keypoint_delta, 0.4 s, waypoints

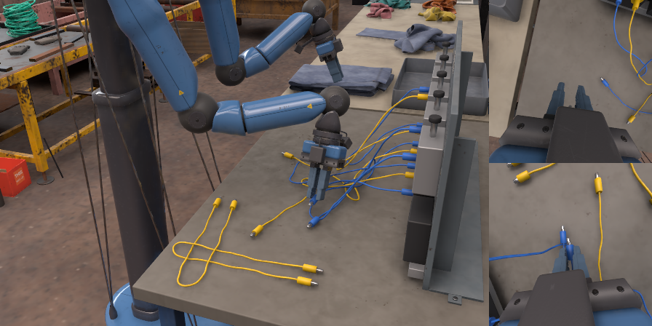R 149 622 1032, -21 91 -36, -83 3 55, 13. L 287 509 1583, 36 93 -11, -29 0 -96, 24. Base. Camera 681, -2 46 89, 100 4 0

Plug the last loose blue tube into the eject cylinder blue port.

R526446546542499502558500470 L500500500 B500500500
